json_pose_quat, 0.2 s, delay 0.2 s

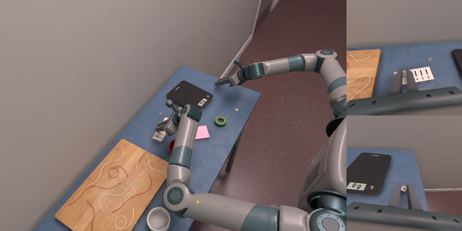R 671 -462 42, 72 -8 -68, -15 -99 -4, 19. L 778 -1 62, 65 0 -76, 6 -100 6, 12. Base. Camera 308 614 1049, 35 -55 -76, -86 -51 -2
{"right": {"position": [0.671, -0.462, 0.042], "rotation": [0.010, 0.914, -0.078, 0.397], "gripper": 0.019}, "left": {"position": [0.778, -0.001, 0.062], "rotation": [0.015, 0.936, 0.040, 0.349], "gripper": 0.012}, "base": [0.000, 0.000, 0.000]}

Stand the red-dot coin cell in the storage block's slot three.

{"right": {"position": [0.675, -0.365, 0.075], "rotation": [-0.106, 0.888, -0.009, 0.447], "gripper": 0.015}, "left": {"position": [0.773, -0.025, 0.095], "rotation": [0.154, 0.957, 0.012, 0.247]}}
